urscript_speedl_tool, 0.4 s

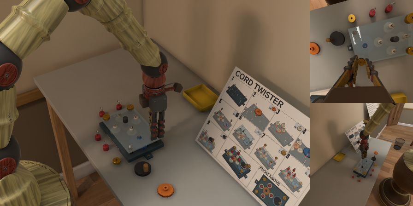R -8 965 1019, 0 100 1, -38 -1 93, 24. Base. Camera 1034, -1 64 77, 100 1 0

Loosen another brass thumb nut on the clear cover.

speedl(in_tool([0.001, -0.001, 0.000, 0.00, -0.01, 1.91]), a=5)
rq_move(180)
set_base([0.000, 0.000, 0.000])
